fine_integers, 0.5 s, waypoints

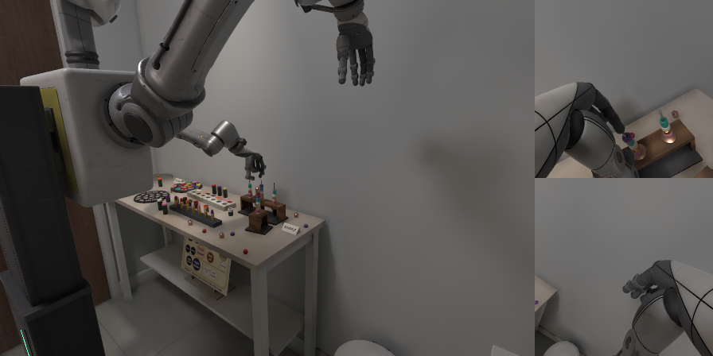R 499 -455 1338, 0 0 -100, 100 0 0, 104, tips 9 -10 133, 25 112 135, 7 113 135, -11 113 131. L 618 -24 978, 0 -18 -98, -100 4 -1, 14, tips 16 -30 122, 18 -72 123, 7 -47 80, -11 -43 72. Base. Camera -230 -766 1298, 75 60 -27, 62 -78 -2
49941,-45465,133756,-22186,-22197,6,10370,876,-995,13308,2490,11223,13492,653,11268,13535,-1139,11307,13135,61809,-2366,97755,20826,-21774,1973,1401,1625,-2964,12199,1763,-7230,12319,695,-4740,7991,-1073,-4311,7154,0,0,0

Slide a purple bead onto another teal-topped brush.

49961,-45480,133761,-22195,-22202,14,10370,877,-993,13308,2491,11221,13493,655,11266,13535,-1140,11305,13136,45791,-3884,85711,25194,-16977,2266,1251,1648,-3009,12210,1774,-7048,12323,691,-4688,7975,-1073,-4341,7051,-6,15,2
